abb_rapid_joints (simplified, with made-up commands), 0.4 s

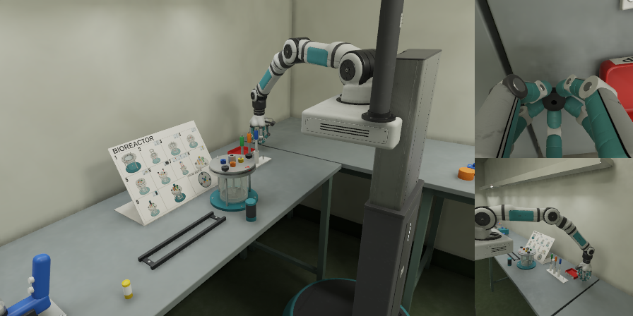R joints 26 78 54 0 48 -52, 675 -304 50, 1 0 -100, 90 43 1, 22, tips 0 -18 147, 17 -5 146, 12 15 146, -11 16 147, -18 -5 147. Torso joints 859. Base. Camera -311 1147 673, 57 -73 -38, -79 -61 -4
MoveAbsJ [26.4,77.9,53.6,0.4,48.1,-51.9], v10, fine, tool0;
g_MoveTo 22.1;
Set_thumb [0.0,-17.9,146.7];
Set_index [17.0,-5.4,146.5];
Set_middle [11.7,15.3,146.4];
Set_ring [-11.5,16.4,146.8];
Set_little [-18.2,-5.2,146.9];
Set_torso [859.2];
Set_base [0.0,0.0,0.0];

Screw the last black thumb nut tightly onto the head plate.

MoveAbsJ [21.2,61.9,75.3,0.1,42.3,-70.2], v300, fine, tool0;
g_MoveTo 7.1;
Set_thumb [0.0,-9.5,142.5];
Set_index [6.0,-1.4,140.5];
Set_middle [3.7,7.3,140.4];
Set_ring [-4.5,5.4,140.8];
Set_little [-5.2,-2.2,139.9];
Set_base [-0.1,0.1,0.0];
